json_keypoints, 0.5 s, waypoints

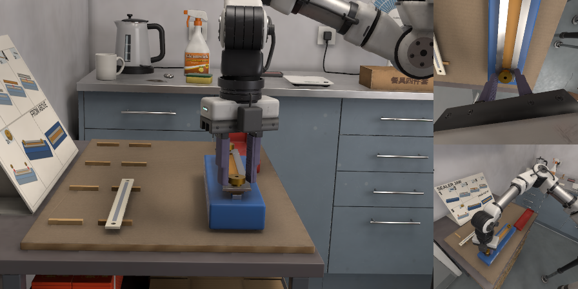R 510 428 90, 0 0 -100, -79 -62 0, 37. Base. Camera 316 1295 349, 25 -94 -23, -96 -26 4
{"arm": {"points": [510.8, 427.7, 210.3, 532.5, 445.3, 90.3, 488.2, 410.3, 90.4]}, "base": [0.0, 0.0, 0.000]}

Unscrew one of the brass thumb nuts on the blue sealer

{"arm": {"points": [511.3, 428.1, 210.6, 526.5, 438.2, 90.5, 494.7, 418.2, 90.6]}}
